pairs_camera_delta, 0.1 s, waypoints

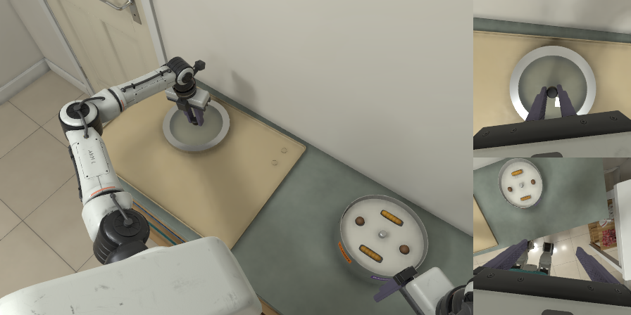R 280 287 581, 3 53 85, 46 75 -48, 128. L -138 -128 1229, 7 43 90, 92 32 -23, 27. Base. Camera 1808, -3 -53 -85

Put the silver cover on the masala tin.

R: position x=+1 y=+0 z=-1 | L: position x=+4 y=-5 z=-13 rotation rx=+0.1 ry=+0.0 rz=-0.1 grip=-26 | base forward=+0 left=+0 turn_left=+0.0
